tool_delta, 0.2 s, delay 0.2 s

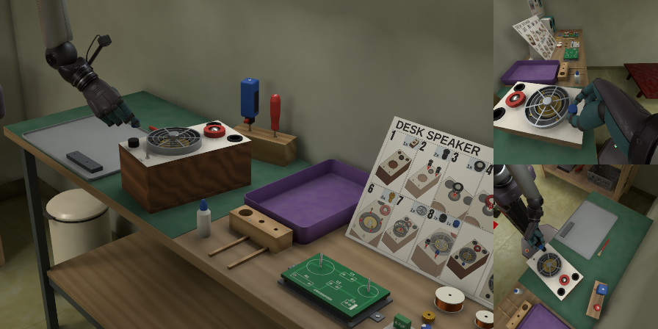R -277 617 1550, 55 79 27, 44 0 -90, 8, tips 16 30 124, 16 62 125, 6 44 65, -10 41 57, -22 41 52. Base. Camera 821, 0 43 90, 100 -1 0

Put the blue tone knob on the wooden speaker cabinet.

R485573525490499511492t501507498i501493498m500500501r500500500l501500500 B500500500
